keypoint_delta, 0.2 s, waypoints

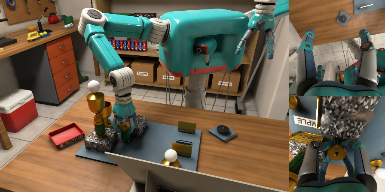R -84 516 680, -1 100 0, 63 1 -77, 32, tips 0 -23 122, 22 0 122, 0 23 122, -23 0 122. L 398 238 768, 0 100 0, -96 0 -28, 126, tips 0 73 123, 73 0 123, 0 -73 123, -73 0 123. Camera 586, -1 48 88, 100 2 0

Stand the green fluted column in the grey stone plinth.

R500497501510501488491501511t500510496i483500493m500483493r518500493 L500500500500500501500500500
